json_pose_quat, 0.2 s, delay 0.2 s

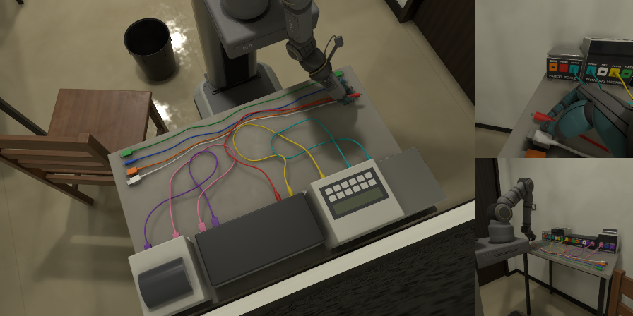R 416 179 43, 14 66 -74, 98 -21 0, 1, tips 14 30 104, 13 48 105, 5 37 56. Base. Camera 805 -277 974, -34 8 -94, 37 93 -5
{"arm": {"position": [0.416, 0.179, 0.043], "rotation": [0.225, -0.724, -0.588, -0.280], "gripper": 0.001, "thumb": [0.014, 0.030, 0.104], "index": [0.013, 0.048, 0.105], "middle": [0.005, 0.037, 0.056]}, "base": [0.000, 0.000, 0.000]}

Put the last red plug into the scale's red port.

{"arm": {"position": [0.446, 0.179, 0.082], "rotation": [0.177, -0.807, -0.473, -0.307], "gripper": 0.000, "thumb": [0.014, 0.037, 0.101], "index": [0.014, 0.039, 0.102], "middle": [0.005, 0.037, 0.053]}}
